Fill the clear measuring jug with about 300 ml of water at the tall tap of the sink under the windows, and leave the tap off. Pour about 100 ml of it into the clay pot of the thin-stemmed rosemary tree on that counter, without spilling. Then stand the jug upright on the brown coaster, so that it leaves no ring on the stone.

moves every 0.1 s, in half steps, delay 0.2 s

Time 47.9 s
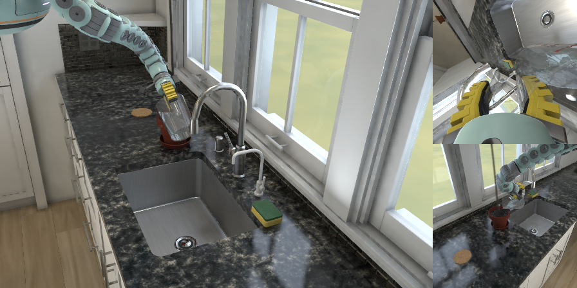C530 R471653589542554427500580560048e438594601

Re510488494
hold
hold
R502498500
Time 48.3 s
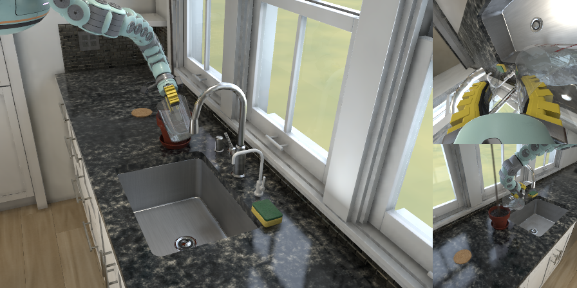C530 R472654587539561431496576565048e440591599

R500498500502500500500
hold
hold
hold
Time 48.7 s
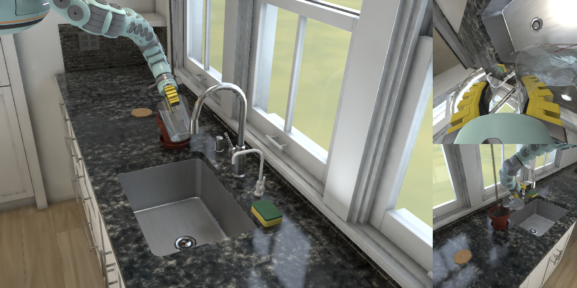C530 R472654587539562432496575566048e441590599

hold
R502498502
R499496504497500497500
R496494507491500494500
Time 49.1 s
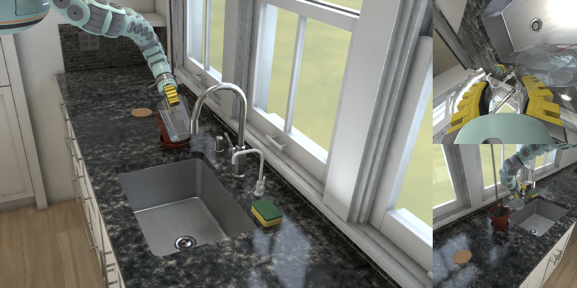C530 R472654587539562432496575566048e441590599

R494490511486500491500
R493490515482500488500
R489490514482500490500
R487490514482498490500
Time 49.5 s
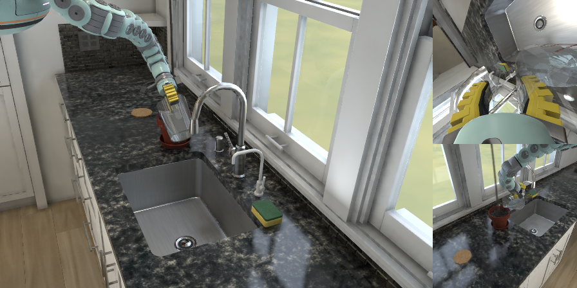C530 R471653588541555427500580560048e436595603

R491488512484498490500e467528528
R489492512484500490500e465528529
R494490511486500491500
R496490511488498491500
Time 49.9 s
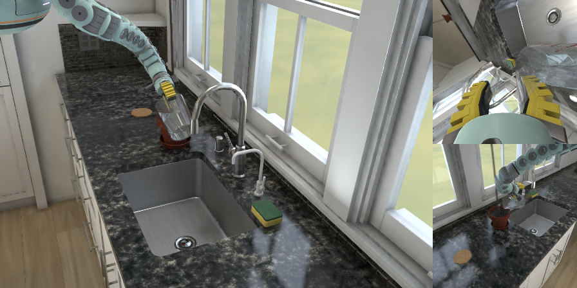C530 R469651591544543421505587550048e429601608

R498490510491498494500
R498490508493500494500
hold
hold
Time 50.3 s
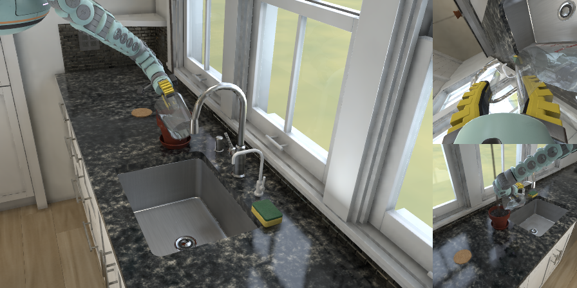C530 R467649593546534418509590542048e424605612

R500498500
hold
hold
hold
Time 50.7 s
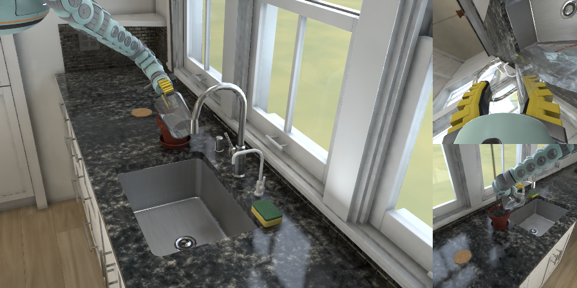C530 R467649593546533418510590542048e423605612

hold
hold
hold
hold
